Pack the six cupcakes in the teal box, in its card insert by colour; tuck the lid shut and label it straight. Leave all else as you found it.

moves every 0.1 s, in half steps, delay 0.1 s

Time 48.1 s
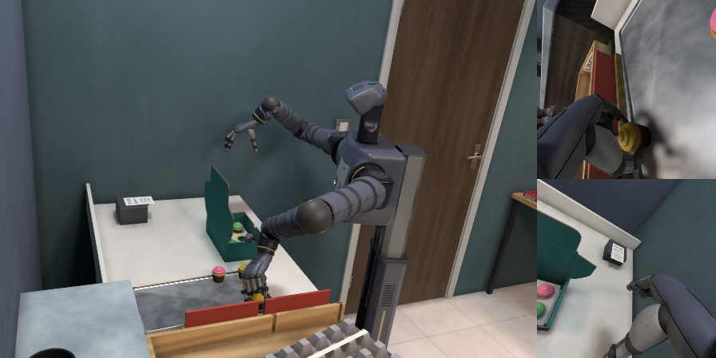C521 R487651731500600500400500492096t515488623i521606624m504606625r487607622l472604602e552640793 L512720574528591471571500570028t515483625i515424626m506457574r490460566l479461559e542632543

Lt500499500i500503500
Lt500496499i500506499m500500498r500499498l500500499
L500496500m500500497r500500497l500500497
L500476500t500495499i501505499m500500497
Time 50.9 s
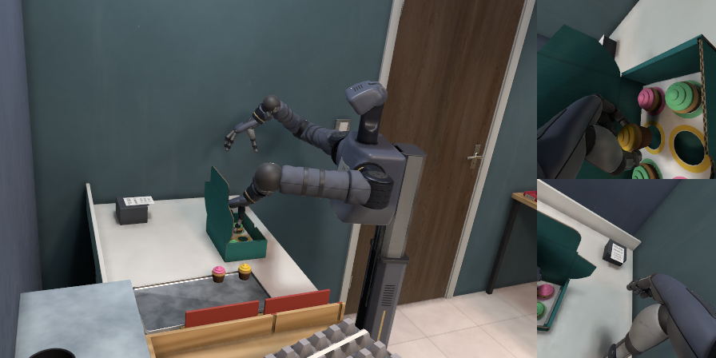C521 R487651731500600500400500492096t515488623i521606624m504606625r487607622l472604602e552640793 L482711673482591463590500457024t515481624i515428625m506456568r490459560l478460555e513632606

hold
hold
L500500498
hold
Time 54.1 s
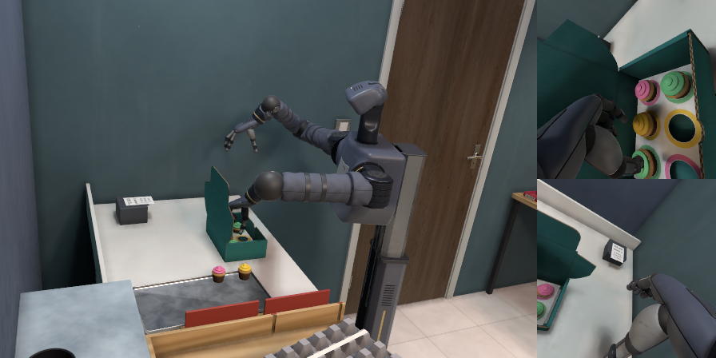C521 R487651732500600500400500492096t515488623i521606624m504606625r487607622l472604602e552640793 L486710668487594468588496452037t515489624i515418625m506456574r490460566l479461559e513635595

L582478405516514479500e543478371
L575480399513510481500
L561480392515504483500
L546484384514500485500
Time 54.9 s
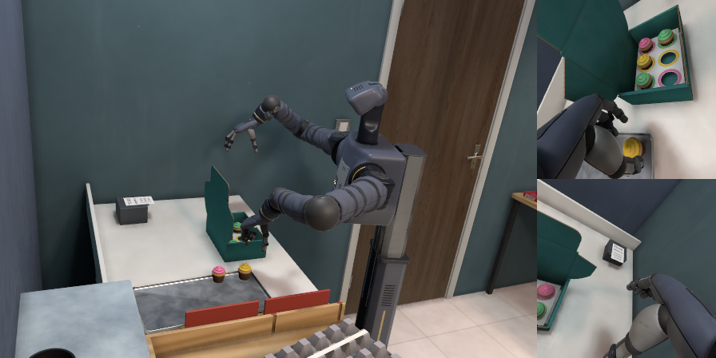C521 R487651731500600500400500492096t515488623i521606624m504606625r487607622l472604602e552640793 L506702621506600493583491445037t515489624i515417625m506456574r490460566l479461559e546627540

L397528441507486504500
L394532456504486507500
L418534473504486507500e478516513
L448530487504488509500e483516510
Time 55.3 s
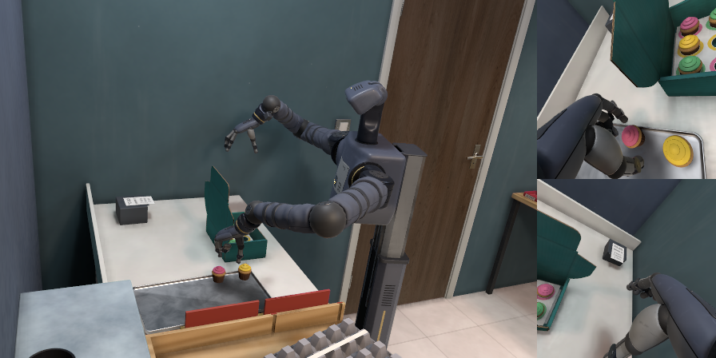C521 R487651732500600500400500492096t515488623i521606624m504606625r487607622l472604602e552640793 L484708609504600499588496453037t515489624i515417625m506456574r490460566l479461560e550630537

L476518496
L494506500
hold
hold
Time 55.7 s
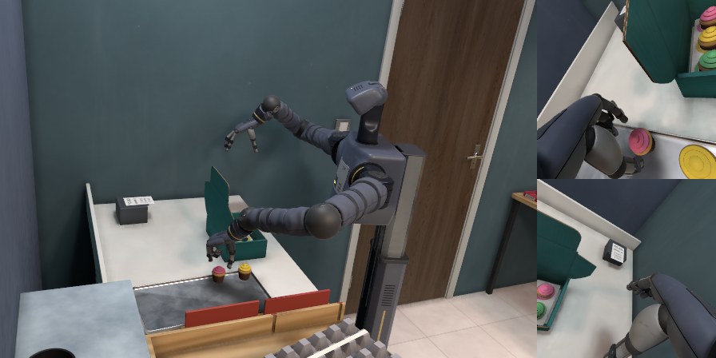C521 R487651731500600500400500492096t515488623i521606624m504606625r487607622l472604602e552640793 L479711608500600500590500457037t515489624i515417625m506456574r490460566l479461560e548633539

hold
hold
L502498500
hold
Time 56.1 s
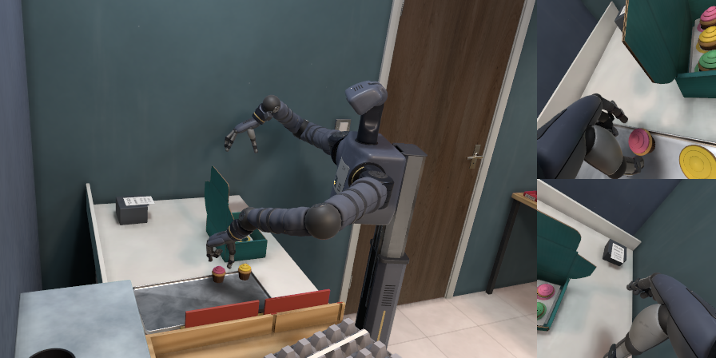C521 R487651731500600500400500492096t515488623i521606624m504606625r487607622l472604602e552640793 L479711608500600500590500457037t515489624i515417625m506456574r490460566l479461560e548633539

hold
hold
L500512500
L500526500
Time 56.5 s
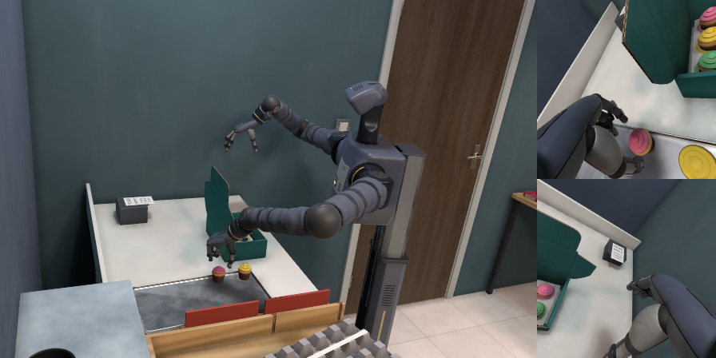C521 R487651731500600500400500492096t515488623i521606624m504606625r487607622l472604602e552640793 L480711608500600500590500457037t515489624i515417625m506456574r490460566l479461560e548633538

L500532500
L500530500
L500526500
L502524500
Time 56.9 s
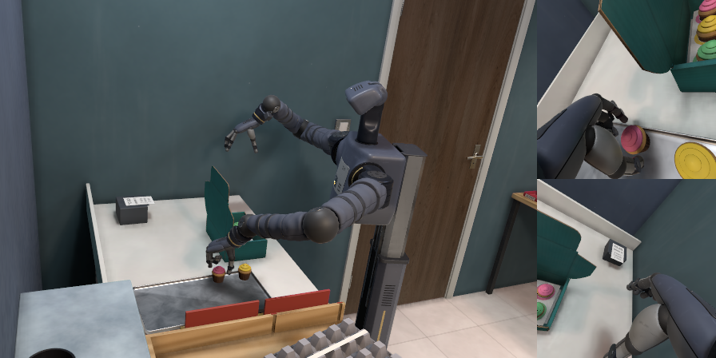C521 R487651731500600500400500492096t515488623i521606624m504606625r487607622l472604602e552640793 L480718608500600500590500457037t515489624i515417625m506456574r490460566l479461560e547636539

L502514500
hold
hold
Lt500496500i500504500
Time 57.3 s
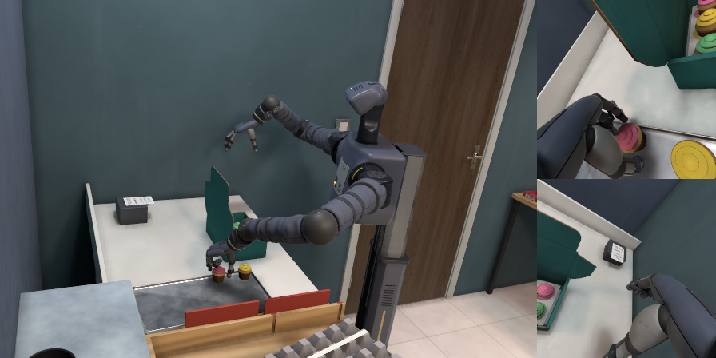C521 R487651731500600500400500492096t515488623i521606624m504606625r487607622l472604602e552640793 L480720608500600500590500457037t515489624i515417625m506456574r490460566l479461560e547638540

L500500500t500488500i500511500
Lt500496500i500504500m500500499r500499499l500500499
Lt500499500i500502500m500500501r500499500l501500500
Lt500499500i500503500
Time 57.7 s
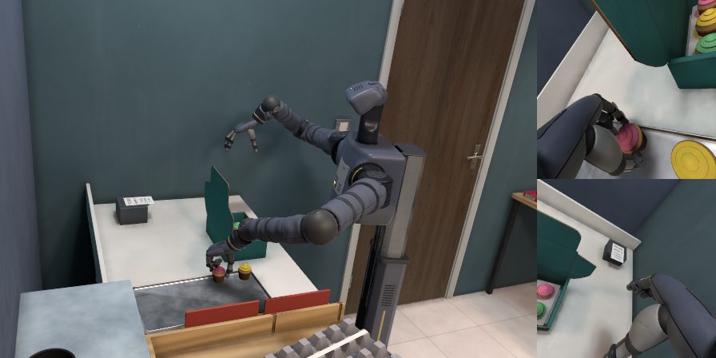C521 R487651731500600500400500492096t515488623i521606624m504606625r487607622l472604602e552640793 L480720608500600500590500457029t515483625i515423625m506456573r490460565l478461559e547638540

Lt500496500i500505500m500500498r500500499l500500499
L500496500r500500497l500500497
L500478500t500495499i500505499m500500497
L504454501t500495499i500506499m500500497r500500497l500500498
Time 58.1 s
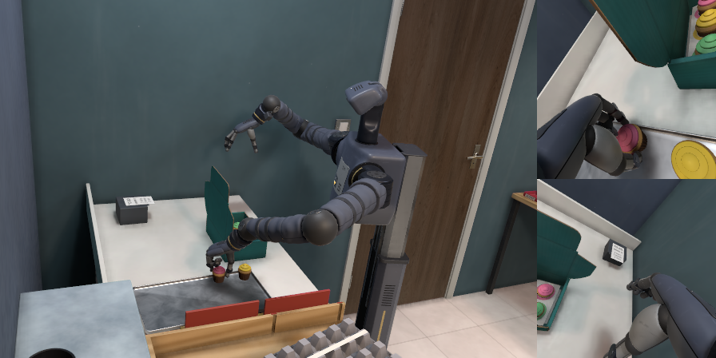C521 R487651731500600500400500492096t515488623i521606624m504606625r487607622l472604602e552640793 L480719608500600500590500457027t515483625i515425626m506456572r490460563l479461557e547638540

L525436508502502500500m500500497r500499498l500499498e519466484
L549430519504506501500e532466479
L576438534504508501500e535476478
L593450548504508499500
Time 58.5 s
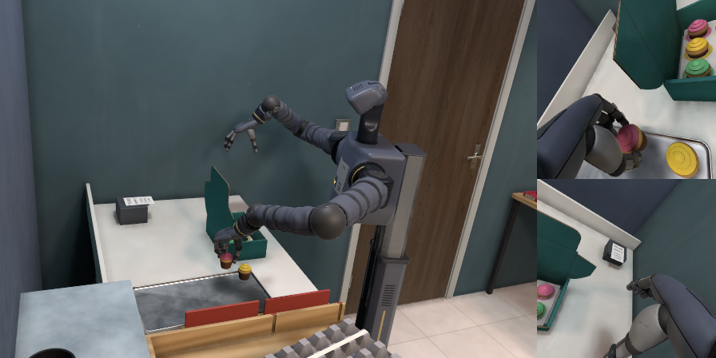C521 R487652731500600500400500492096t515488623i521606624m504606625r487607622l472604602e552640793 L487706611499600502589502454026t515482624i515426625m506456569r490459561l478460555e551632537

L590458566504508499500
L578464584503508497500
L548470601503508497500e432488547
Re498502500 L520478615502506499500e405488573
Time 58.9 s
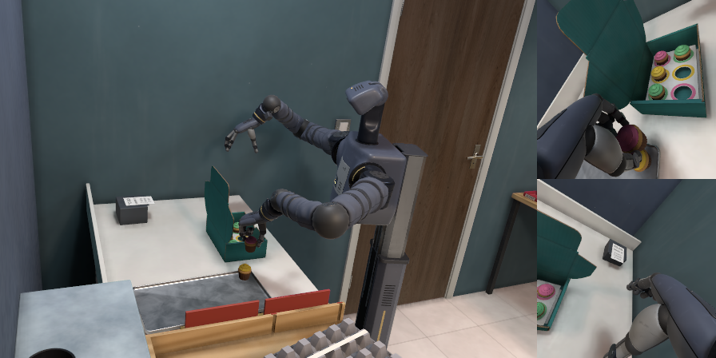C521 R487651731500600500400500492096t515488623i521606624m504606625r487607622l472604602e552640793 L505697627500600505586502449025t515482624i515427625m506456569r490459561l478460555e552630536

L498494621500502498500
L484514618499498498500
L483542605496492499500
L492568587494488500500e432546606
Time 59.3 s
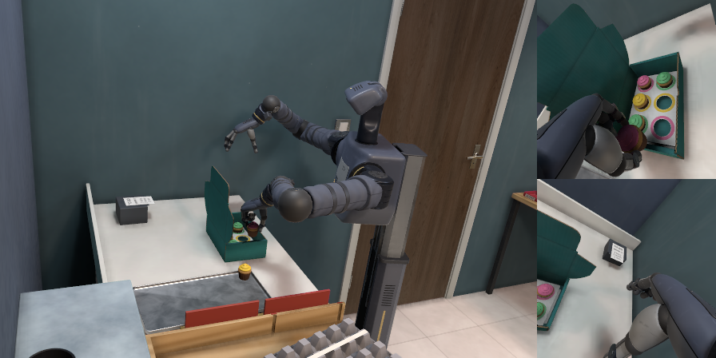C521 R487651732500600500400500492096t515488623i521606624m504606625r487607622l472604602e552640793 L504697653502600504586501449025t515482624i515427625m506456569r490459561l478460555e530631555

L498568555495486503500
L500556525495488503500
L500532506
hold
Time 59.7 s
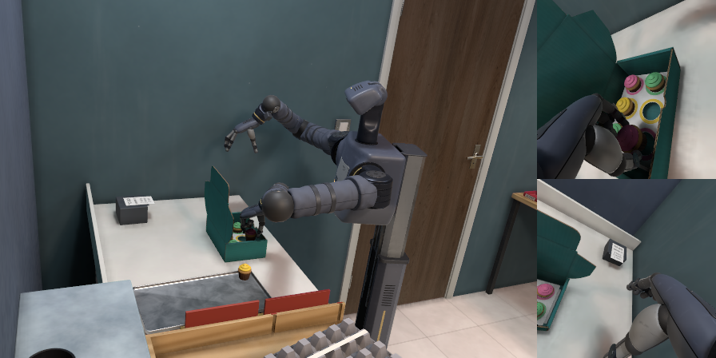C521 R487651732500600500400500492096t515488623i521606624m504606625r487607622l472604602e552640793 L504711663501600500590499457025t515482624i515428625m506456569r490459561l478460555e520640573

hold
Lt499495500m500500499
L500502500
L498514501
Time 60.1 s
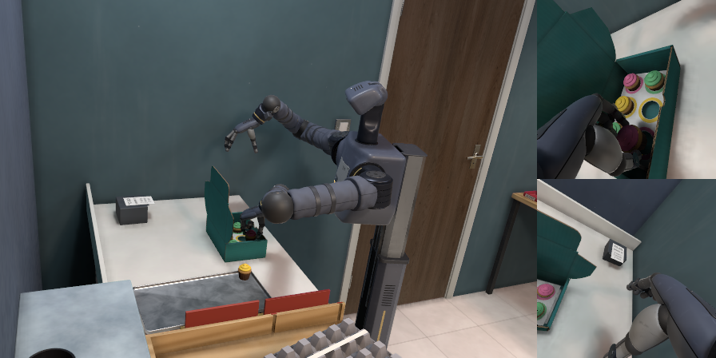C521 R487651731500600500400500492096t515488623i521606624m504606625r487607622l472604602e552640793 L504711663500600500590500457024t515481624i515428625m506456568r490459561l478460555e520642574

L498526501
L498528501
L498526500
L500526500e501514504
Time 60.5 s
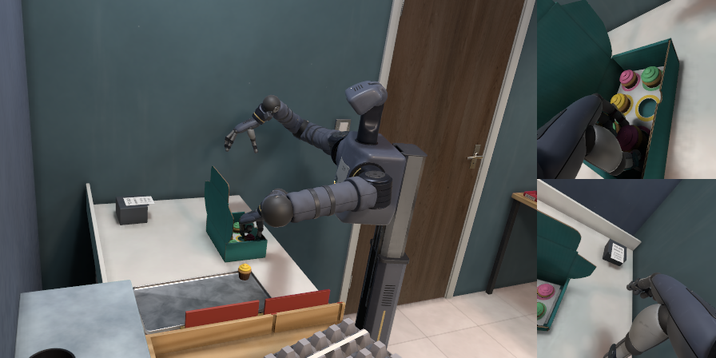C521 R487651731500600500400500492096t515488623i521606624m504606625r487607622l472604602e552640793 L503716663501600500590499457024t514481625i515428625m506456568r490459561l478460555e520645574

L502522500e500512506
L502512500e500504502
hold
hold
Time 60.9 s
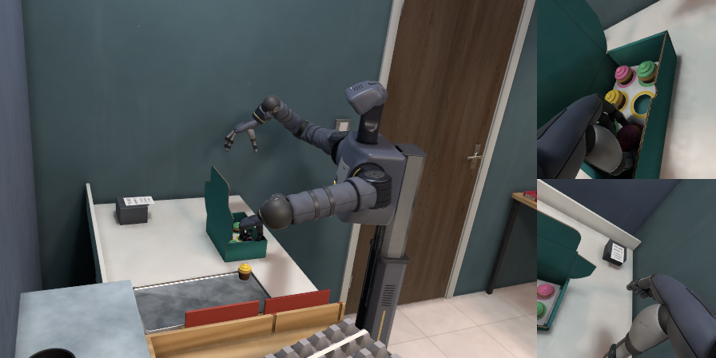C521 R487651731500600500400500492096t515488623i521606624m504606625r487607622l472604602e552640793 L503720664501600500590500456023t514481625i515428625m506456568r490459561l478460555e520647575

hold
Lt500498500i500502500
Lt500501500i500500501
Lt500502500i500498500
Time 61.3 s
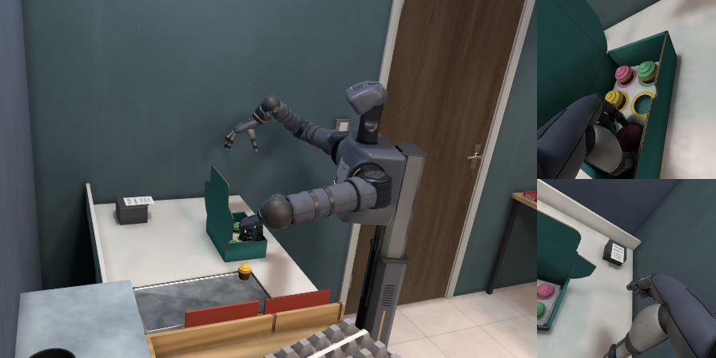C521 R487651731500600500400500492096t515488623i521606624m504606625r487607622l472604602e552640793 L503720663500600500590500457024t514481625i515427625m506456568r490459561l478460555e520647575

Lt500503500i500497500
Lt500504500i500496499
Lt500507500i500492500m500500502r500500501l500500501
Lm500500504r500500502l500501502
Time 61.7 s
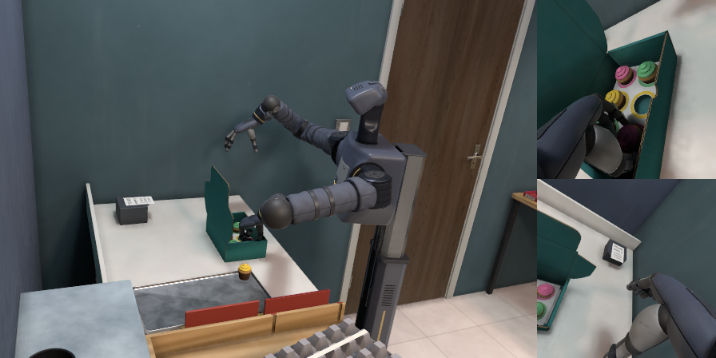C521 R487651731500600500400500492096t515488623i521606624m504606625r487607622l472604602e552640793 L503720663500600500590500457029t514484625i515423625m506456568r490459561l478460555e520647575

Lt501504500m500500505r500501503l501501503
Lr500501503l501501503
Lm500500502r500500502l500500502
L500488500m500500501r500500502
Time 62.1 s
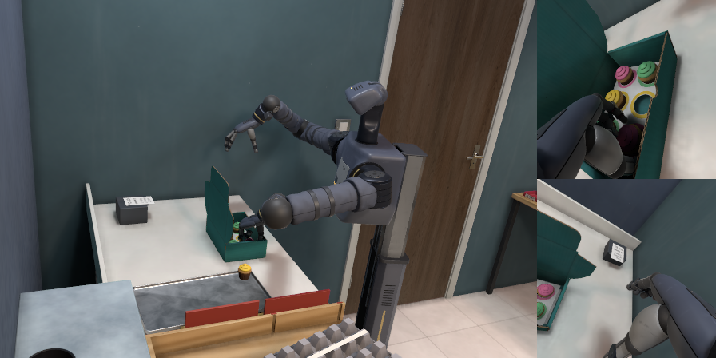C521 R487651731500600500400500492096t515488623i521606624m504606625r487607622l472604602e552640793 L503720663500600500590500457037t515489625i515418625m506456573r490460564l479461558e520647575

L500466500m500500501l500500501
L500444492
L499426479
L501432449502502500500e525448442
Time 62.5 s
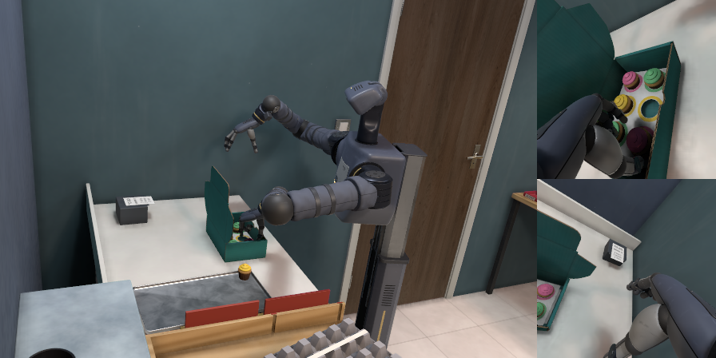C521 R487651732500600500400500492096t515488623i521606624m504606625r487607622l472604602e552640793 L503711662500600500590500457037t515490625i515418625m506456574r490460566l479461560e520643574

L503458408e550458408
L509484383502502500500e575474385
L516502374500502502500e591488387
L509510376e601494396
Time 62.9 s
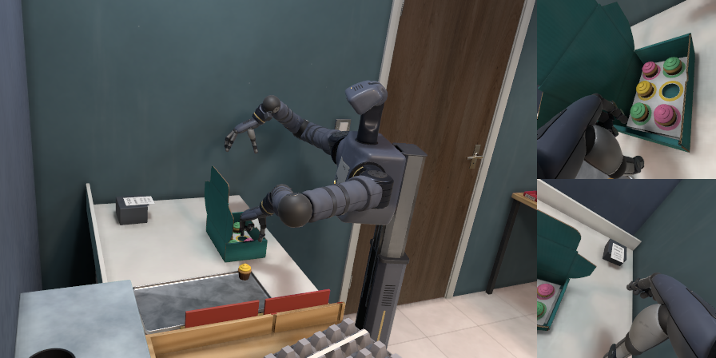C521 R487651731500600500400500492096t515488623i521606624m504606625r487607622l472604602e552640793 L504703642499600501590501455037t515490625i515418625m506456574r490460566l479461560e530634555

L495518381e603498413
L484526403499498498500e579500442
L478530434499496498500e542502472
L480526466e515502491
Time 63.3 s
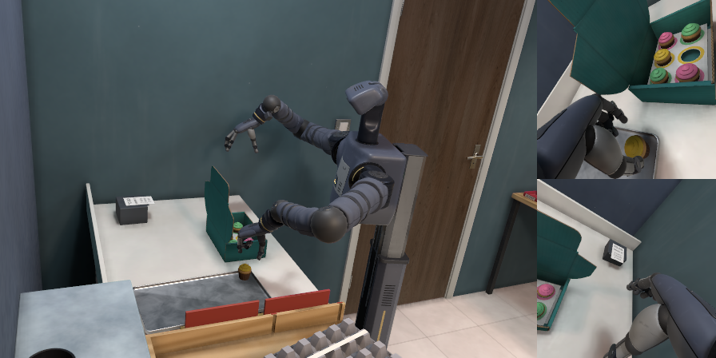C521 R487651731500600500400500492096t515488623i521606624m504606625r487607622l472604602e552640793 L503708618499600500590501456037t515490625i515418625m506456574r490460566l479461560e551634536

L491514487
hold
hold
L500498500
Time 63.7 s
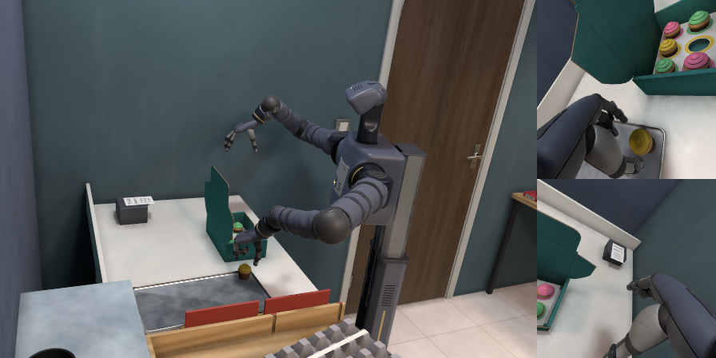C521 R487651731500600500400500492096t515488623i521606624m504606625r487607622l472604602e552640793 L501711616500600500590500457037t515490625i515418625m506456574r490460566l479461560e553634535

L500506500
L500518500
L501528502
L501530502
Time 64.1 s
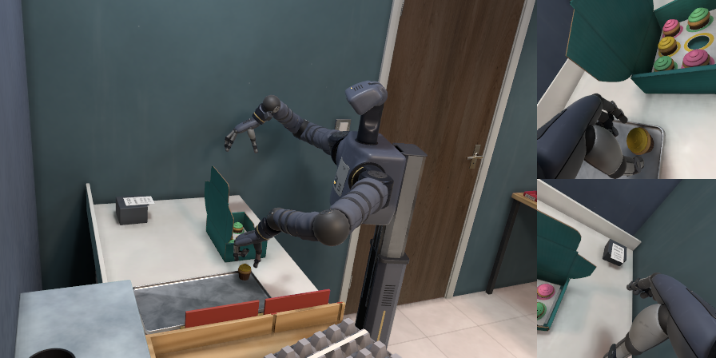C521 R487651731500600500400500492096t515488623i521606624m504606625r487607622l472604602e552640793 L501712615500600500590500457037t515490625i515418625m506456574r490460566l479461560e553635535

L502530500
L500528498
L500520498
L500508500
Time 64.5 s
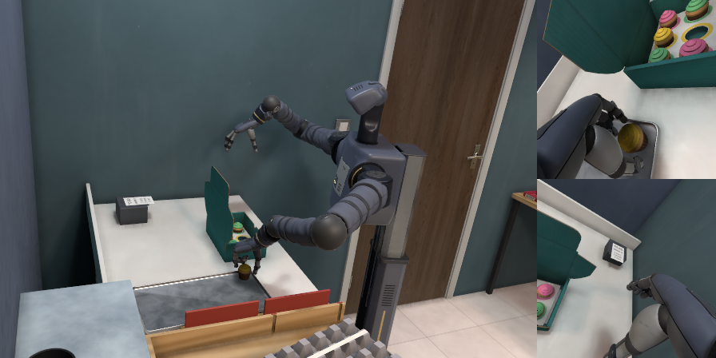C521 R487651731500600500400500492096t515488623i521606624m504606625r487607622l472604602e552640793 L501720616500600500590500457037t515490625i515418625m506456574r490460566l479461560e552639536

hold
hold
Lt500496500i500504500
Lt500489500i500511500
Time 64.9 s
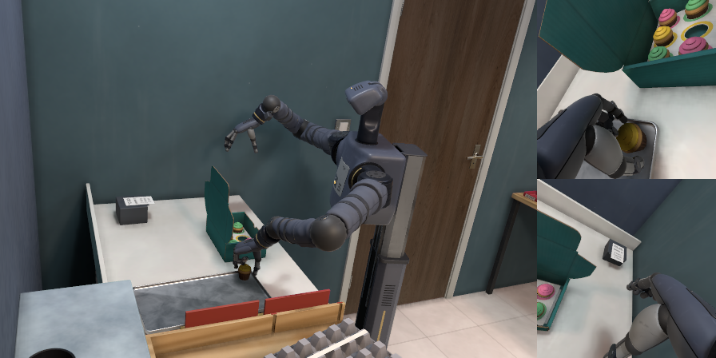C521 R487651731500600500400500492096t515488623i521606624m504606625r487607622l472604602e552640793 L501720616500600500590500457037t515490625i515418625m506456574r490460566l479461560e552640536

Lt500489500
Lt500496499i501504499m500500499r500500499l500500499
L500496500t500498499i501503499m500500497r500500497l500500498
L500480500t500496499i501505499l501500497
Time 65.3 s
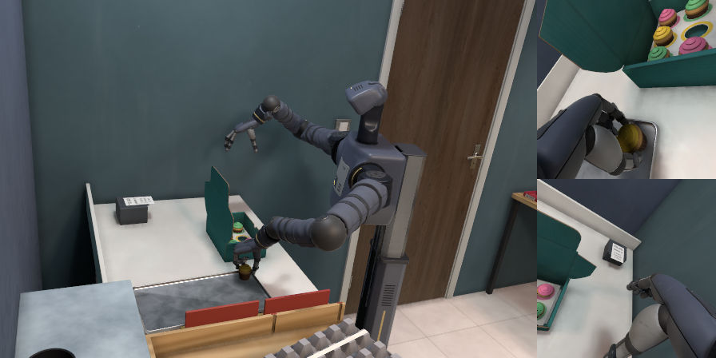C521 R487651731500600500400500492096t515488623i521606624m504606625r487607622l472604602e552640793 L501720616500600500590500457027t515483624i515425625m506456573r490460565l478461559e552640536

L501462502m500500497r500500497
L505446520500502498500m500500497l500499498
L510438542500504498500e473468516
L513440569500506500500t501495500r500499498l500499499e453468531
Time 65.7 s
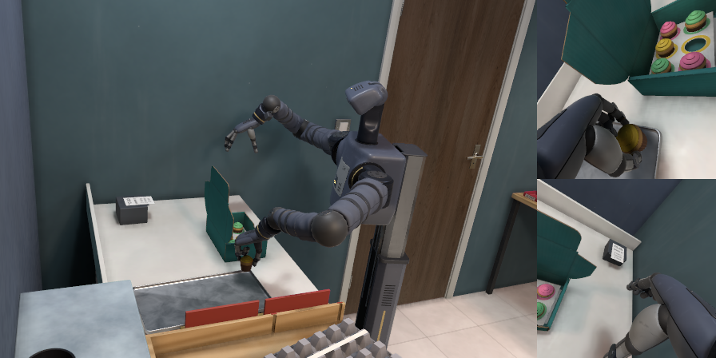C521 R487651731500600500400500492096t515488623i521606624m504606625r487607622l472604602e552640793 L502711619500600501590500456027t515483624i515426625m507456569r490460562l479460556e552636536

L515446588500506500500e433472553
L510450599
L502458604500504498500
L491474607500506498500
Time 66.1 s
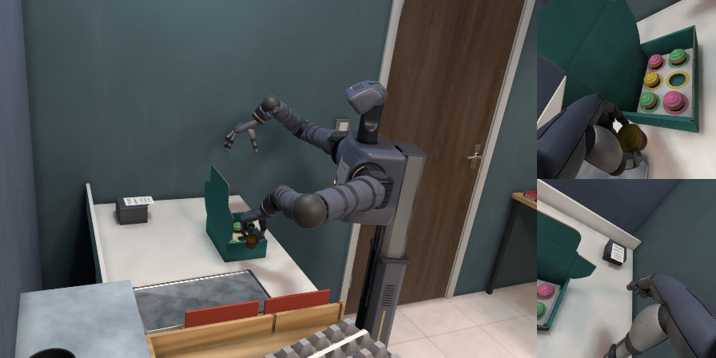C521 R487651731500600500400500492096t515488623i521606624m504606625r487607622l472604602e552640793 L504699638500600500588500453026t515482624i515426625m507456569r490459561l479460555e539630546

L483490607500506500500e427498599
L477512606e435508601
L476528603e446526600
L480544596501502502500e456536598
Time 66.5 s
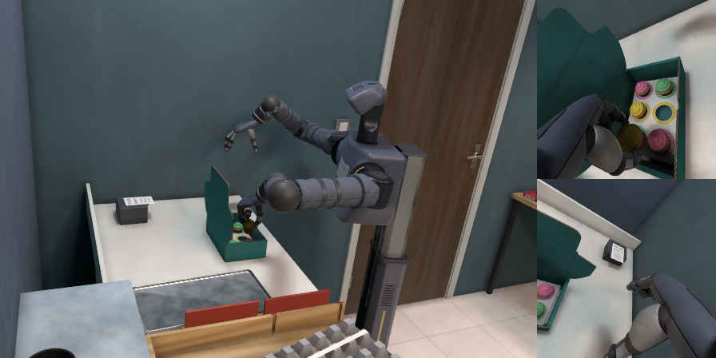C521 R487651731500600500400500492096t515488623i521606624m504606625r487607622l472604602e552640793 L500699662501600500587499450025t515481624i515426625m507456569r490459561l479460555e523630567

L485552585
L489550559
L494540533500500500500
L497522512
